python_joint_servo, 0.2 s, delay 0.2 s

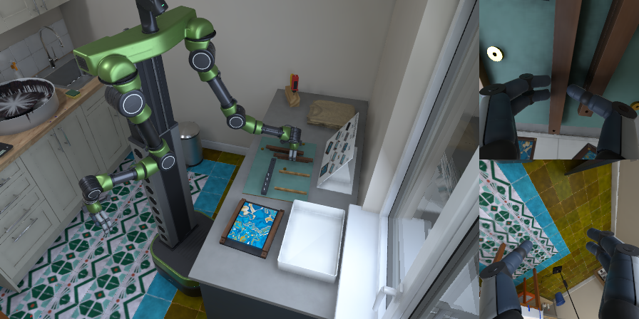R joints 100 -20 125 -20 -95 -100, 44 -495 196, 32 -13 -94, 95 0 32, 84, tips 0 -51 146, 12 50 147, -12 50 147. L joints 39 16 57 -42 -67 -91, 410 570 30, 0 -1 -100, -39 92 0, 22, tips 0 19 130, 12 -19 131, -12 -19 131. Torso joints 799. Base. Camera 1147 -840 1443, -47 57 -67, 79 61 -3
right.servo_j([1.739, -0.344, 2.181, -0.351, -1.659, -1.742])
right.gripper.move(0.084)
right.move_thumb(0.000, -0.051, 0.146)
right.move_index(0.012, 0.050, 0.147)
right.move_middle(-0.012, 0.050, 0.147)
left.servo_j([0.674, 0.281, 0.989, -0.733, -1.166, -1.587])
left.gripper.move(0.022)
left.move_thumb(0.000, 0.019, 0.130)
left.move_index(0.012, -0.019, 0.131)
left.move_middle(-0.012, -0.019, 0.131)
torso.move(0.799)
base.move(0.000, 0.000, 0.000)

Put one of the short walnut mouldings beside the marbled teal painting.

right.servo_j([1.739, -0.345, 2.182, -0.351, -1.659, -1.742])
right.move_index(0.012, 0.051, 0.147)
left.servo_j([0.674, 0.282, 0.988, -0.733, -1.166, -1.587])
left.gripper.move(0.013)
left.move_thumb(0.000, 0.014, 0.128)
left.move_index(0.012, -0.015, 0.129)
left.move_middle(-0.012, -0.015, 0.129)
